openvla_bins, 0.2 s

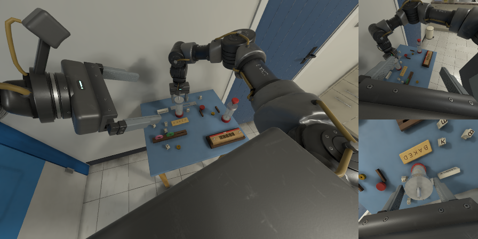R 1 -121 758, 0 60 80, -99 10 -7, 71. L -80 -49 261, 68 -13 72, 48 82 -31, 110. Camera 677, 0 -60 -80

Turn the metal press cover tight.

128 128 128 128 84 69 165 128 128 128 128 128 128 255
